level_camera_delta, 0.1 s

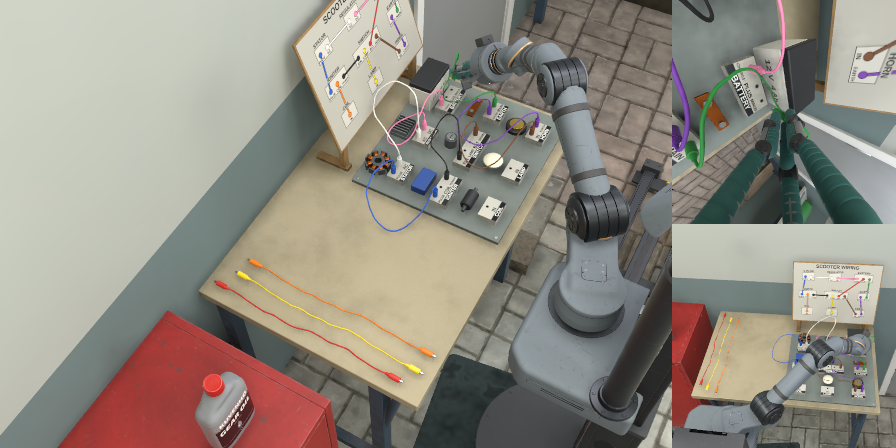R 234 1555 1586, -42 70 58, -89 -45 -9, 10. Base. Camera 1653, -5 82 57, 100 6 0

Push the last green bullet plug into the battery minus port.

R500515500501500500499 B500500500
